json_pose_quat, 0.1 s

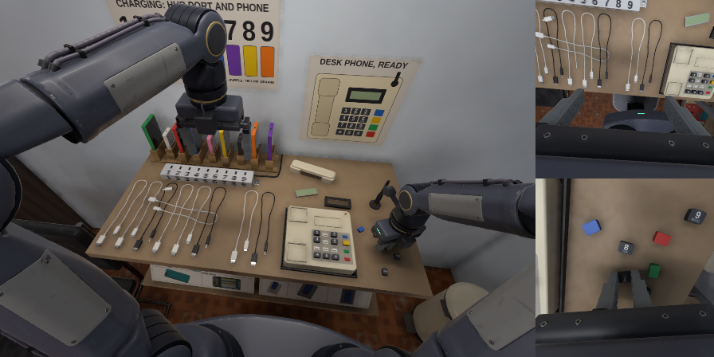R 390 -282 878, 0 0 -100, 32 -95 0, 17. L 418 156 1167, 0 0 -100, 0 -100 0, 110. Base. Camera 50 9 1511, 66 8 -75, 12 -99 0
{"right": {"position": [0.390, -0.282, 0.878], "rotation": [0.000, 0.987, 0.163, -0.001], "gripper": 0.017}, "left": {"position": [0.418, 0.156, 1.167], "rotation": [0.000, -1.000, 0.000, 0.001], "gripper": 0.110}, "base": [0.000, 0.000, 0.000]}

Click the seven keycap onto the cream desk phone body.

{"right": {"position": [0.389, -0.282, 0.884], "rotation": [0.001, 0.987, 0.163, -0.001], "gripper": 0.000}, "left": {"rotation": [0.000, -1.000, 0.000, 0.000]}}
